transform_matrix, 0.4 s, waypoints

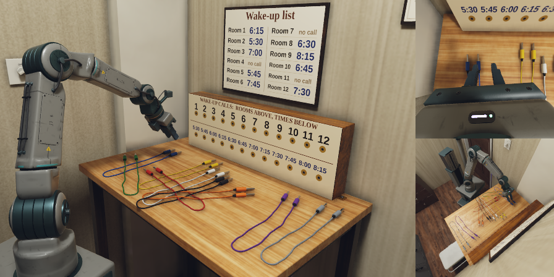R 648 20 102, 59 -13 -80, -20 -98 1, 29. Camera -378 -719 497, 83 47 -31, 49 -87 2
matrix: 0.780 -0.201 0.592 0.648 -0.156 -0.979 -0.128 0.020 0.606 0.007 -0.796 0.102; gripper: 0.029

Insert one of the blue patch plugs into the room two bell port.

matrix: 0.744 -0.212 0.634 0.672 -0.157 -0.977 -0.142 0.038 0.650 0.006 -0.760 0.072
